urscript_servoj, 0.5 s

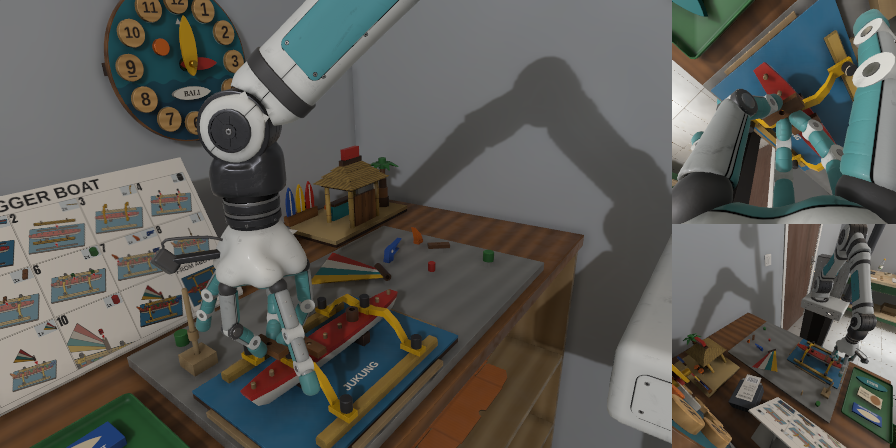R joints -36 27 102 0 51 125, 495 314 125, 0 0 -100, 2 -100 1, 14, tips 0 -16 147, 93 -30 143, 8 11 146, -9 12 146, -98 -32 141. Torso joints 661. Base. Camera 119 589 432, 64 -69 -35, -75 -66 -6
servoj([-0.6244, 0.4755, 1.7817, -0.0067, 0.8815, 2.1836])
rq_move(233)
set_thumb([0.000, -0.016, 0.147])
set_index([0.093, -0.030, 0.143])
set_middle([0.008, 0.011, 0.146])
set_ring([-0.009, 0.012, 0.146])
set_little([-0.098, -0.032, 0.141])
set_torso([0.661])
set_base([0.000, 0.000, 0.0000])

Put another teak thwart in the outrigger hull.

servoj([-0.6354, 0.4965, 1.7798, -0.0026, 0.8627, 2.2015])
rq_move(254)
set_thumb([0.000, -0.009, 0.143])
set_middle([0.007, 0.006, 0.144])
set_ring([-0.008, 0.007, 0.144])
set_little([-0.102, -0.033, 0.138])
set_base([0.000, 0.000, 0.0001])
